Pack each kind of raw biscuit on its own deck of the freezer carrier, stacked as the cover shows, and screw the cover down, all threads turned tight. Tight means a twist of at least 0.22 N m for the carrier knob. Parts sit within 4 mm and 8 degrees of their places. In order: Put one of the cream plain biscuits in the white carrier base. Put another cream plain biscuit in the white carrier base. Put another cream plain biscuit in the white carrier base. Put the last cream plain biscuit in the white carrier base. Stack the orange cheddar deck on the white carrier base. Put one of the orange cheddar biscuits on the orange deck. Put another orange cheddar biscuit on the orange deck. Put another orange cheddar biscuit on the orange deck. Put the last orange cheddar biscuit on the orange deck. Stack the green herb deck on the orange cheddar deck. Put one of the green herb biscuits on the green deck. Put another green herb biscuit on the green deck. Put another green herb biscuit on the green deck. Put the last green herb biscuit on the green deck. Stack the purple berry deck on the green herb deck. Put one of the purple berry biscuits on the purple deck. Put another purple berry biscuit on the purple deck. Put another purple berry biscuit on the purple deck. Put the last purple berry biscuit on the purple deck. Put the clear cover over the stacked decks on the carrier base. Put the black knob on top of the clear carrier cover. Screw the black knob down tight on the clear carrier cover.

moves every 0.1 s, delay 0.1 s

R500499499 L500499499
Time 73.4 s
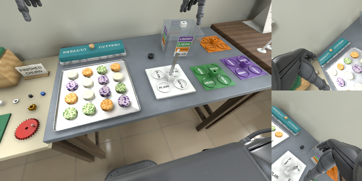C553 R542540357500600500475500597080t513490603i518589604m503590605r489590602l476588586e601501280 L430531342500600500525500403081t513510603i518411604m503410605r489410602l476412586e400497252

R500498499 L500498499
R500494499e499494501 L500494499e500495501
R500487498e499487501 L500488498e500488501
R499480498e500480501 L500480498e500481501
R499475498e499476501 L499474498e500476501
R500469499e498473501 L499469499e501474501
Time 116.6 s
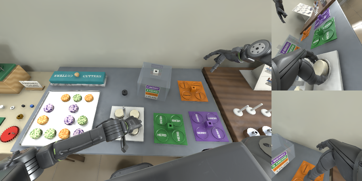C553 R594604373453588502505500600080t513489603i520589604m505590605r492533556l482533550e622552276 L496656304492599512417500444043t513489604i520434605m505434605r492465551l482467546e411610257

R499524499t500508501i500489501m500492500 L499498499t500499500m500501500
R499541499t500512501i500486501m500488500 Lt500501500i500499500m500499500
R499551499t500512500i500488500m500488500 L500497499t500501500i500498500m500498500
R499559498t500510500i500496500m500490500 L500494499t500502500i500497500m500497500
R499562498t500505500i500497500m500495500 L500488499t500503500i500497500m500497500
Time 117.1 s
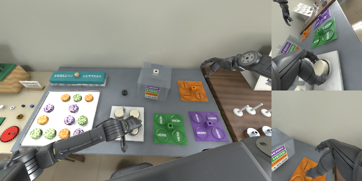C553 R594622373453588502505500600058t513503604i520573605m505576605r492533556l482533550e620557280 L496655304492599512417500444047t512491604i520432605m505432605r492465551l482467546e411609258

R500562498500499499500t500506500i500497500 L498476498t500506500i500494500m500494500r500500501l500500501
R500559498t500516499i500491500m500494499r500500498l500500498 L495467495t500510500i500489500m500489500r500501502
R500550498t500504500i500499500m500498500r500500499l500500499 L480465485t500511500i500488500m500487500r500501503
R499539498t500497500i500502500l500500501 L463471475l500500501
R499523498r500500501l500500501 L445482474r500500502l500500501e449473471
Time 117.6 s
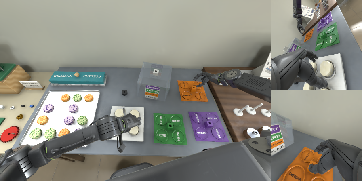C553 R594646373453588501504500600045t513512604i520570606m505571605r492533555l482533549e614570285 L490643300492599512417501444072t512503604i520419605m505419605r492466553l482467547e403605256

Rm500501500 L434493480r500500502l500500501
L428499493l500500501
L426502503l501500501
L426502511l501500502
L426502514
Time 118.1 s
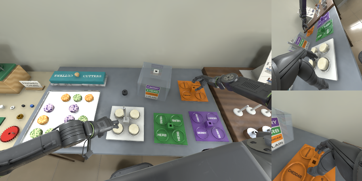C553 R595649373453588502504500600052t513507604i520572606m505572605r492533556l482533550e614573286 L461641298493599512417501444074t512504604i520418605m505417605r492466555l482467549e382588240

L426502515
L425501515
L425501515
L426501515500499501500
L426502515
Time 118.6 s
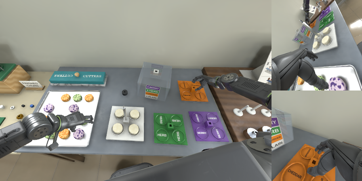C553 R595649373453588502504500600052t513507604i520572606m505572605r492533556l482533550e614572286 L428642305493599511417500444074t512504604i520418605m505417605r492466555l482467550e374572230

L427502515
L427502515
L427501515
L427501515
L427502514
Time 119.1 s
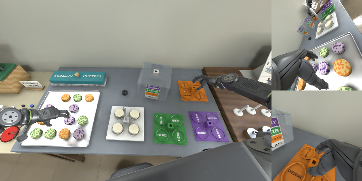C553 R595649373453588502504500600052t513507604i520572606m505572605r492533556l482533550e614572286 L396643311492599511418500443074t512504604i520418605m505417605r492466555l482467550e373569228

L428504514
L432507513e506512526
L448515510
L465520507
L483517503
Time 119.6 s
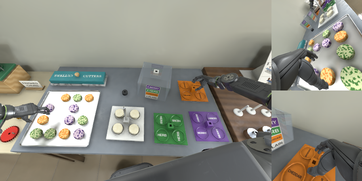C553 R595649373453589502504500600052t513507604i520572606m505572605r492533556l482533550e614572285 L370648317493599512418501443074t512504604i520418605m505417605r492466555l482467550e376574237

hold
hold
L501501499
hold
hold
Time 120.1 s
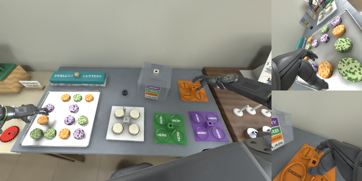C553 R595649373453588502504500600052t513507604i520572606m505572605r492533556l482533550e614572286 L368650317492599511418500443074t512504604i520418605m505417605r492466555l482467550e376576239

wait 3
R500499500
hold
hold
R501500499
hold
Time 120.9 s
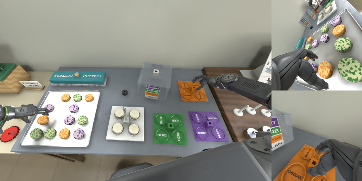C553 R595649374453588502504500600052t513507604i520572606m505572605r492533556l482533550e614573286 L368651317492599511418500443074t512504604i520418605m505417605r492466555l482467550e377576239

hold
R501507498t500505500i500496500m500495500
R502515498
R501521498500501500500t500505500i500496500m500495500
R501521498t500505500i500496500m500495500
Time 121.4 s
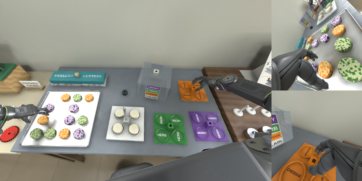C553 R595653373453588502504500600044t513511604i520568606m505567605r492533556l482533550e613576286 L368651317492599511418500443074t512504604i520418605m505417605r492466555l482467550e377576239

R500515498t500504500i500495500m500495500
Rt500504500i500495500m500495500
Rt500504500i500495500m500495500
Rt500504500i500494500m500495500
R500499499t500504500i500494500m500495500
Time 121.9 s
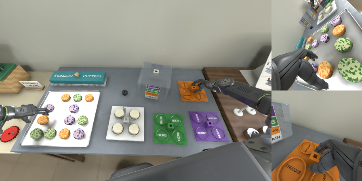C553 R595657373453588502505500600031t513517605i520561606m505560605r492533556l482533550e611579287 L368651317492599511418500443074t512504604i520418605m505417605r492466555l482467550e377576239

Rt500504500i500494500m500499500
Rt500504500i500494500m500501500
Rt499500500i500498500m500499500
Rt500511497i499494498m500494498r500501499l500500499
Rt502522493i499489496m500488496r500500498l500500498
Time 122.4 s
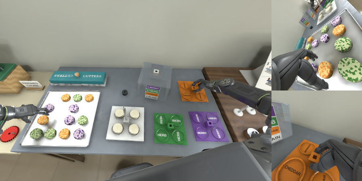C553 R595657373453588502505500600025t513519605i520556606m505557605r492534555l482533550e611579287 L368651317492599511418500443074t512504604i520418605m505417605r492466555l482467550e377576239

Rt503530489i498485495m500486495r500500497l501500498
Rm499487495l501500498
Ri498484495m499486495r500500498l501501498
R500497499r500500498
R500490499r500500498l500500498
R500480499501500501500
R498464498501497501500t504529489i498485495r500500498l500500498e512473496
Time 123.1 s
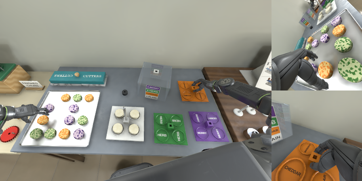C553 R595655373453588502505500600022t512521604i520555605m505556605r492533551l482533546e612577286 L368651317492599511418500443074t512504604i520418605m505417605r492466555l482467550e376576239

R494449496500494500500
R487439493500489500500
R481435489500486500500r500501498l500501498
R475435486500482501500
R471435484500480501500 L500499499
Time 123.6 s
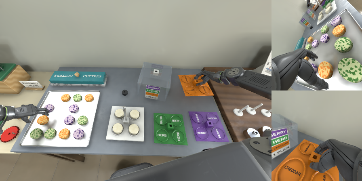C553 R590633371454588497492500600022t513521604i520555605m505556605r492534549l482534544e619561282 L368651317492599511418500443074t512504604i520418605m505417605r492466555l482467550e376576239

R467438483500478500500
R463441482500477500500
R456450478500476500500r500501499l500501500
R449461474500476500500
R442476470499475501500
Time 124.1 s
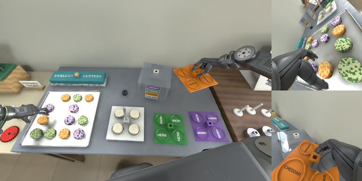C553 R574608362457589482460499592022t513521604i520555605m505556605r492535547l482535543e621555279 L368651317492599511418500443074t512504604i520418605m505417605r492466555l482467550e376576239

R438487468499475501500
R436494468500474501500
R435497468500474501500
R435498467500474501500
R435499467500474500500e482518529
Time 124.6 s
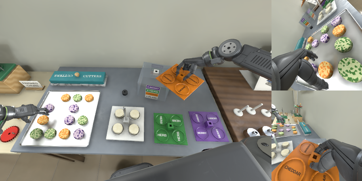C553 R548604348467588467429500570022t513521604i520555605m505556605r492535547l482535543e618560285 L368651317492599511418500443074t512504604i520418605m505417605r492466555l482467550e377576239

R435499467500474500500
R435498467500475500500
R435497467500476501500
R435496467500477501500
R436495467500478501500
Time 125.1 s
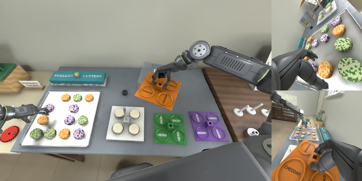C553 R520604334482589457408500539022t513521604i520555605m505556605r492535547l482535543e606568300 L368650317492599511418500443074t512504604i520418605m505417605r492466555l482467550e377576239

R436494466500479500500
R437494466500481500500t505529489r499501500e450513536
R440496468500483500500e450510532
R452504473500487501500
R466511481500491501500
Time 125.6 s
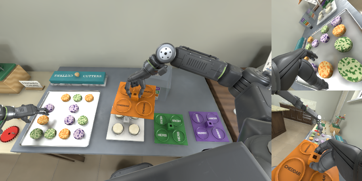C553 R493602319496588453400501510022t514521604i520555605m505555605r491536547l482535543e586575314 L368651317492599511418500443074t512504604i520418605m505417605r492466555l482467550e377576239

R482510489
R494506495
hold
hold
R501499499
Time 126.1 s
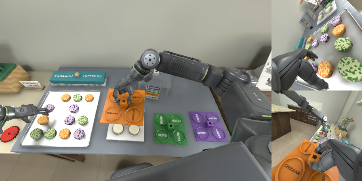C553 R486606316498588453400500504022t514520604i520555605m505555605r491536547l482535543e581577315 L368651317492599511418500443074t512504604i520418605m505417605r492466555l482467550e377576239

hold
R500501500501499500500
R500503500501498501500
R500504500501498501500
R501505500501498501500
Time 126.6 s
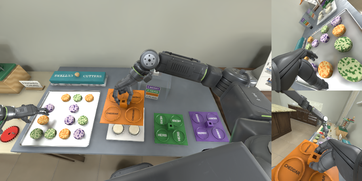C553 R486607316498589454400499503022t514520604i520555605m505555605r491536547l482535543e581578315 L368651317492599511418500443074t512504604i520418605m505417605r492466555l482467550e377576239

R501508500t502529488
R501512500501499501500
R501515499
R501516499
R501516499
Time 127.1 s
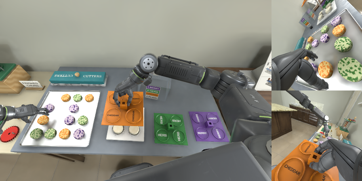C553 R486612316498589455400498501022t514521604i520556606m505555605r491536547l482535543e581580314 L368651317492599511418500443074t512504604i520418605m505417605r492466555l482467550e377576239

R501516499
R501521499
R501527499
R501534500
R501538499
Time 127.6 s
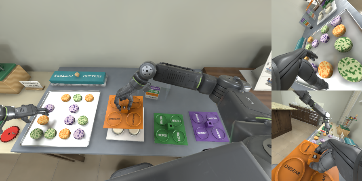C553 R486623316498589455400498501022t514521604i520555606m505555605r491536547l482535543e580585312 L368651317492599511418500443074t512504604i520418605m505417605r492466555l482467550e377576239

R501540499
R501541499e494514494
R501539499e493513495
R501536499
R501528499
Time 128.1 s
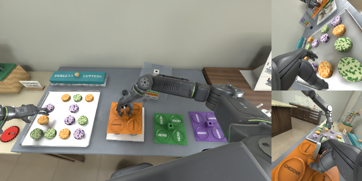C553 R486641316498589454400498501022t514521604i520555606m505555605r491536547l482535543e578591309 L368651317492599511418500443074t512504604i520418605m505417605r492466555l482467550e377576239

R501520499
hold
R501504499
hold
hold
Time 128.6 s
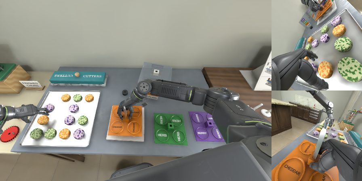C553 R486646316498589455400498501022t514521604i520555606m505555605r491536547l482535543e577593308 L368651317492599511418500443074t512504604i520418605m505417605r492466555l482467550e377576239

hold
R501499500t501515496i499492498m500493497 L501507499500503500500t500493500i500505500m500505500
R501496501t500499500i500499500m500499500 L501514499500505500500
R501484507i500501500m500501500 L501519499500507500500i500505500m500505500
R504470515t500499500i500502500m500502500 L502518499500507500500t500494500i500505500m500505500
R517462527t500499500i500503500m500503500 L502512499t500494500i500505500m500505500
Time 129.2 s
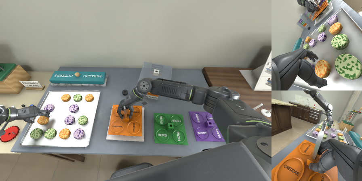C553 R486642319498589455400498501026t514518604i520557606m505557605r491536547l482535543e577592309 L368657317493599512414500449061t512497604i520424605m505423605r492466555l482467550e380580243

R532463533500501500500t500498500i500504500m500503500 Lt500494500i500505500m500505500
R551479526499501499500t500493500i500508500m500508500r500499504l500500502 Lt500494500i500505500m500505500
R564497513499501499500t499489500i500512500m500512500r500499503l501498504e540485485 L502499499t500495500i500505500m500505500
R571510494499501499500i500511500m500512500r500498506l501498505e548487475 Lt500495500i500505500m500505500
R572514479499501500500l500499503e552486467 L501499499t500499500i499500500m501500500
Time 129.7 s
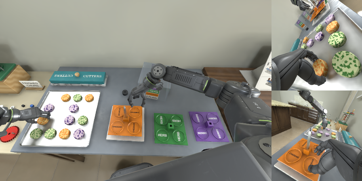C553 R507634327498589455400499503047t513509604i520569606m506569606r491535551l482534546e591584306 L368658317494599512413500451049t512491604i520430605m505430605r492466555l482467550e380581244

R571515469499501499500r500499504l500500502e551483462 Lt501495500i499501500m500501500r500500499l500500499
R569515464499501499500l500500501 Lr500500498l500500498
R568517463499501499500l500500501 Li500502500
R564519464499501499500r500500501l500500501 Li500503500m500502500r500500497l500500498
R551524472 Lt500496500m500503500l500500498
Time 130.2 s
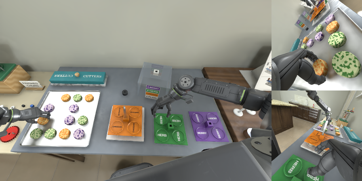C553 R537642314497589454400499505053t512506604i520572606m506572605r491534555l482534549e612575289 L368658317494599512413500451048t513490604i520430605m505429605r492466553l482467548e380581245

R534527480
R517521490
R507511495
R502503498
Lt499495500i500503500r500499499
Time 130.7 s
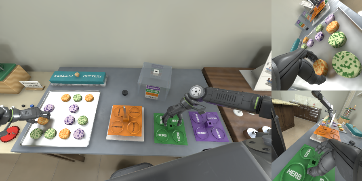C553 R546649309498588453400500505053t512506604i520572606m506572605r491534555l482534549e614574285 L368658317493599512413500451047t513489605i520430605m505431605r492466552l482467547e380581245

hold
hold
hold
L501497499
L502483499
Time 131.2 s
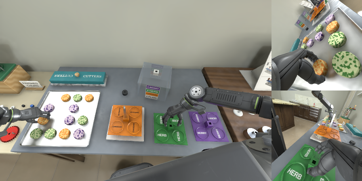C553 R546649309498588453400500505053t512506604i520572606m506572605r491534555l482534549e614574285 L368658317493599512413500451045t512489605i520431606m505431605r492465551l482467547e380581245

L505468498500501500500
L521458496500506500500
L540458494500512500500t501495500i500503500m500503500
L559467492500518500500
L570479490500522500500e495489493
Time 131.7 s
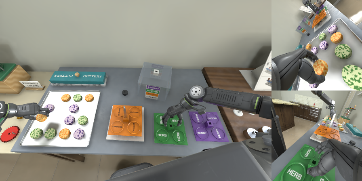C553 R546649309498588453400500505053t512506604i520572606m506572605r491534555l482534549e615574285 L380643316494599513408499461045t512488605i520431606m505431606r492465551l482467547e375573237

L576488489500524499500e498494501
L577492490500526499500
L578493490500528499500
L578493490500529499500
L578493489500529499500
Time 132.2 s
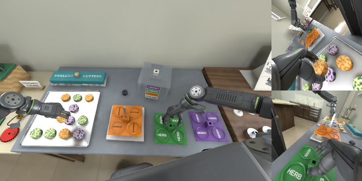C553 R546649309498588453400500505053t512506604i520572606m506572605r491534555l482534549e614574285 L413639312499599514400499499044t512488605i520432606m505432606r492465551l482467547e376573240

L577493489499529499500
L577492490499528500500e517512537
L577492490500528500500e521513541
L577493490500527499500e525513544
L576494489500525499500e530514545
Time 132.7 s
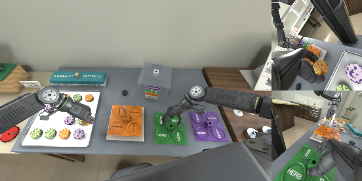C553 R546649309498588453400500505053t512506604i520572606m506572605r491534555l482534549e614574285 L446636308505599513409499541044t512488605i520432606m505432606r492465551l482467547e383578255

L575496490500523499500e535511547
L571501490500520500500e537505547
L553512492500515500500e533507535
L533521494500509500500e525511520
L515519496500504499500e514510508
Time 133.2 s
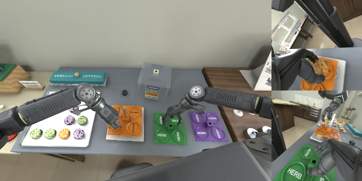C553 R546649309498588453400500505053t512506604i520572606m506572605r491534555l482534549e614574284 L473639305508599511423499564044t512488605i520432606m505432606r492465551l482467547e396583272

hold
L500503499
hold
hold
L499506500
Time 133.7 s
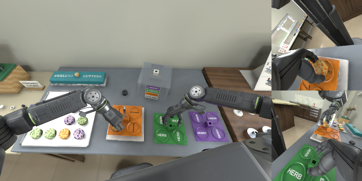C553 R546649309498588453400500505053t512506604i520572606m506572605r491534555l482534549e614574285 L475642305509599510424500565044t512488605i520432606m505432606r492465551l482467547e398584273

L498512501
L498514500
L499512499
L499507499
hold
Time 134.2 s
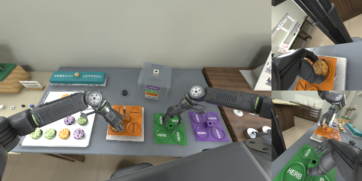C553 R546649309498588453400500505053t512506604i520572606m506572605r491534555l482534549e614574285 L475647305509599510424500565044t512488605i520432606m505432606r492465551l482467547e399586273

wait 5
L499500499
hold
hold
L499499499t500498500i500501500m500501500
L499498499t500501500i499500500m500500501
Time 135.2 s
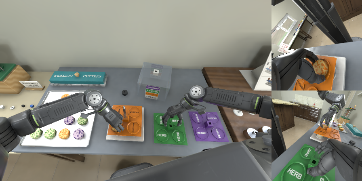C553 R546649309498588453400500505053t512506604i520572606m506572605r491534555l482534549e614574285 L474647306509599510424500565043t512488605i520432606m505432606r492465551l482467547e399586273

Li500499500m500499500
L500498499t500502500i500498500m500498500
L500494499t500502500i500497500m500497499
L499488499t500503500i500497500m500497500
L498477499t500509500i500492500m500492500r500500502l500500501
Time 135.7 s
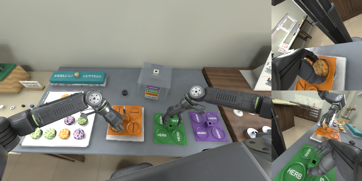C553 R546649309498588453400500505053t512506604i520572606m506572605r491534555l482534549e614574285 L474646306509599510424500565049t512490605i520429606m505429606r492465551l482467547e399585273

L495469503500498500500t500513500i500488500m500488500
L483470515499491500500i500490500l500501502
L470477529498482500500r500500502l500500501
L459490539497474500500l500500501e485488491
L453501544496469500500l500500501
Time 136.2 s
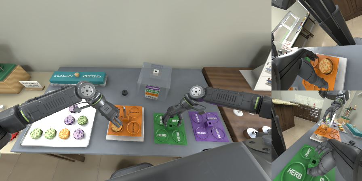C553 R546649309498588453400500505053t512506604i520572606m506572605r491534555l482534549e614574285 L468635312507599510416501554074t512503605i520417606m505417606r492465553l482467548e394580271

L452508545496466500500r500500501
L453511544496465501500l500500501
L455511543496464501500
L455512543497464501500r500501501
L454512544497465501500e503500504
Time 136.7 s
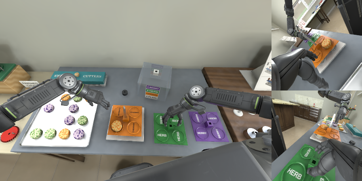C553 R546649309498588453400500505053t512506604i520572606m506572605r491534555l482534549e614574285 L448638332503600506400503506074t512504605i520417606m505417606r492465555l482467550e392580268

L453513545497465501500e507500509
L454515545497468501500e512501513
L457518541497471501500
L468522531498479501500
L479524519499486501500
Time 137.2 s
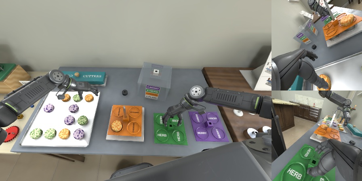C553 R546649309498588453400500505053t512506604i520572606m506572605r491534555l482534549e614574284 L428645351501600500409501459074t512504605i520417606m505417606r492466555l482467550e397581274

L490518509
L497510502
hold
hold
L500500499
